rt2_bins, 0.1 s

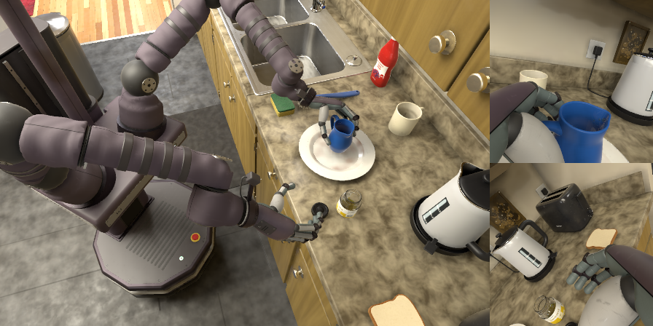R 692 36 193, 23 87 -43, 90 -36 -24, 78, tips 15 -4 140, 21 88 141, 4 89 141, -12 90 136, -27 92 121. L 693 369 80, 64 -48 -60, -71 -68 -21, 65, tips 16 0 140, 21 -79 141, 4 -81 141, -13 -77 136, -28 -74 120. Camera 755 -342 880, -29 49 -82, 88 48 -2

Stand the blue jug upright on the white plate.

0 138 140 116 124 121 125 81 128 128 128 128 128 128 128 128 128 128 128 128 128 128 128 128 128 128 128 128 128 143 128 128 128 128 128 128 128 128 128 128 128 128 128 128 128
